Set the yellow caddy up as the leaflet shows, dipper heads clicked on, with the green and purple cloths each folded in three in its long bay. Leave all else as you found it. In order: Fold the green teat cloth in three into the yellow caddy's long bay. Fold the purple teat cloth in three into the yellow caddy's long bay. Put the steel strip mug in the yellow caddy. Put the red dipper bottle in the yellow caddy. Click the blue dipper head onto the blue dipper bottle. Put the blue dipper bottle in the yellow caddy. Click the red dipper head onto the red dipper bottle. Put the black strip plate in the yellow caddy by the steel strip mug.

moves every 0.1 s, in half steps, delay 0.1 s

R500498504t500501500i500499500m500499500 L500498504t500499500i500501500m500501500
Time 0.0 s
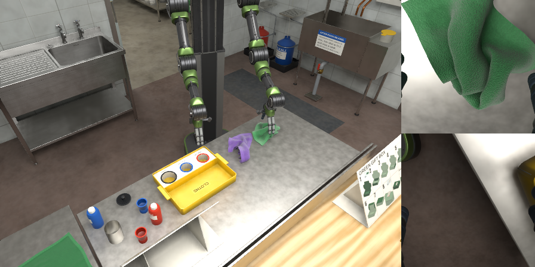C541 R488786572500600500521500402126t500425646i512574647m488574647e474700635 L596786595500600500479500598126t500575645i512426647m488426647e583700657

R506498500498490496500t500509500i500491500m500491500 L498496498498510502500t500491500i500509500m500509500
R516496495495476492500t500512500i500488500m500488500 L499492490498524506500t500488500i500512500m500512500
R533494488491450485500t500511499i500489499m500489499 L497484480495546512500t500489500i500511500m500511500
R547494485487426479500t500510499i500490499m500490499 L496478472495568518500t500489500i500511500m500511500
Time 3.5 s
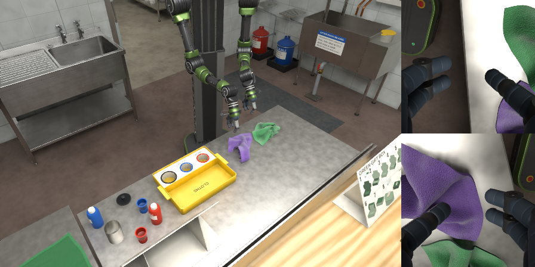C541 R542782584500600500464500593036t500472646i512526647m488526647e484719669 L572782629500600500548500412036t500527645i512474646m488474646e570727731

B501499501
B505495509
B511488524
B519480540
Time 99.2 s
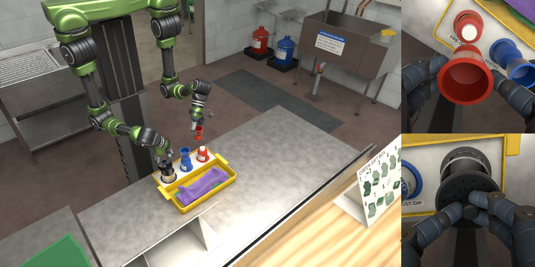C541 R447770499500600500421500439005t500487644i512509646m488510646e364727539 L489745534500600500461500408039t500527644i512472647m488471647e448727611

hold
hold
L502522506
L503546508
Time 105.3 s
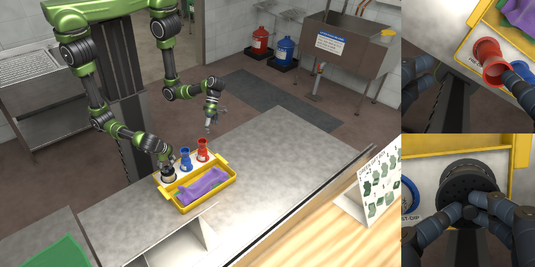C541 R450777497500600500421500439005t500487644i512509646m488510646e366727538 L509744543500600500461500408071t500545646i512456647m488456647e454727605

Rt500522489m500476487
hold
hold
hold
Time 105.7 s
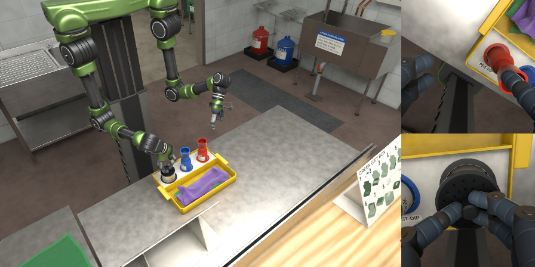C541 R450777497500600500421500439005t500487644i512509646m488510646e366727538 L515743547500600500461500408071t500545646i512456647m488456647e456727604

hold
R498502502t500517493i500483492m500482491
R498504502t500506498i500494498m500494498
Rt500499500i500501500m500501500
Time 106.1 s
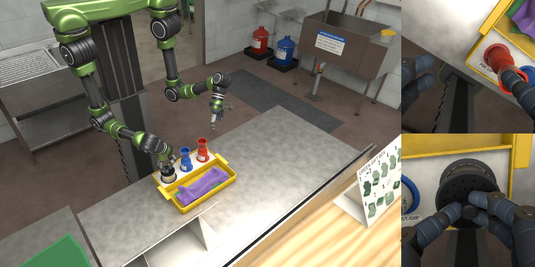C541 R450778497500600500421500439006t500486644i512509646m488510646e366727538 L515743547500600500461500408071t500545646i512456647m488456647e456727604

Rt500499499i500502500m500502500 L498498502
Rt500498499i500503500m500503500
Rt500497500i500504500m500504500
Rt500487501i500516500m500515500
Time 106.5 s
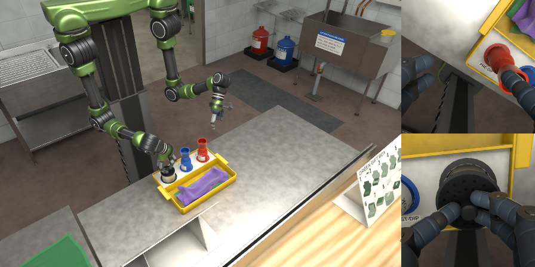C541 R450778497500600500421500439011t500483644i512512646m488512646e366727538 L515743547500600500461500408071t500545646i512456647m488456647e456727604

Ri500519500m500518500
Rt500491501i500517500m500517500
R496498500t500495501i500505501m500512500
R487484491i500501501m500504501
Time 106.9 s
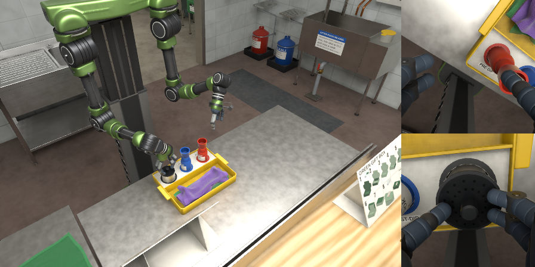C541 R450778497500600500421500439040t500473645i512530646m488530646e366727538 L515743547500600500461500408071t500545646i512456647m488456647e456727604

R473464480t500505499i500495500m500494500
R452432465t500516495i500488497m500485497
R435408452t500524491i500482495m500479495
R423396445t500498501i500500501m500500501
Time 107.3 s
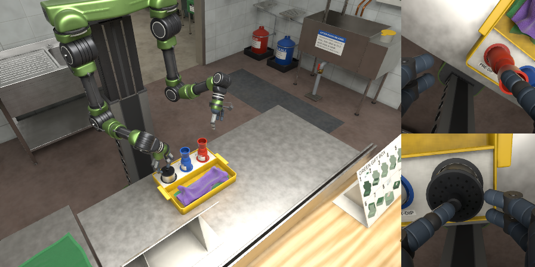C541 R445771493500600500421500439024t500481643i512522645m488523645e365727538 L515743547500600500461500408071t500545646i512456647m488456647e456727604

R423394443t500487505i500508503m500507503
R433410452i500510503
R450432463t500493502
R469460480
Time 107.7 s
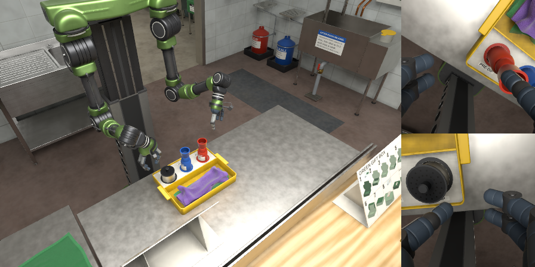C541 R433754484501600500421500439034t500474646i512525647m488525647e366727537 L515743547500600500461500408071t500545646i512456647m488456647e456727604

hold
hold
hold
hold
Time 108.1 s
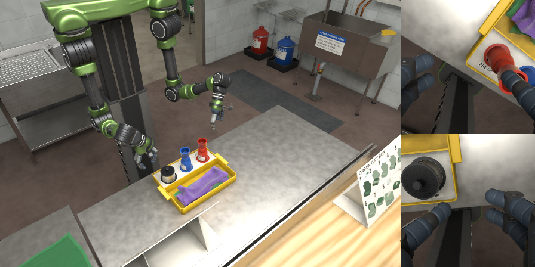C541 R430751482500600500421500439036t500473646i512526647m488526647e367727536 L515743547500600500461500408071t500545646i512456647m488456647e456727604

hold
hold
hold
hold
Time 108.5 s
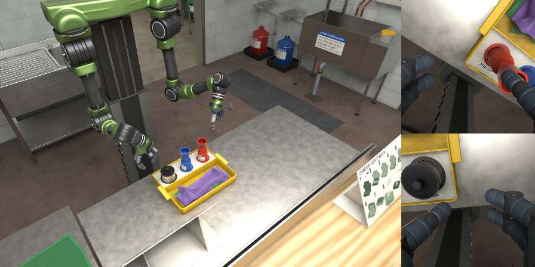C541 R430751482500600500421500439036t500473646i512526647m488526647e367727535 L515743547500600500461500408071t500545646i512456647m488456647e456727604

hold
hold
hold
hold
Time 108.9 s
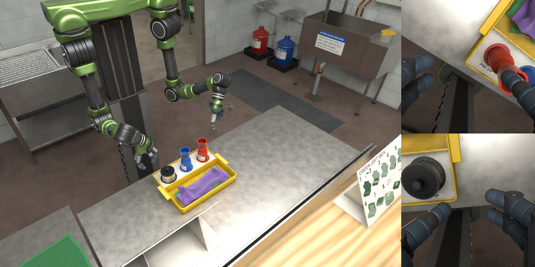C541 R430751482500600500421500439036t500473646i512526647m488526647e367727535 L515743547500600500461500408071t500545646i512456647m488456647e456727604

done
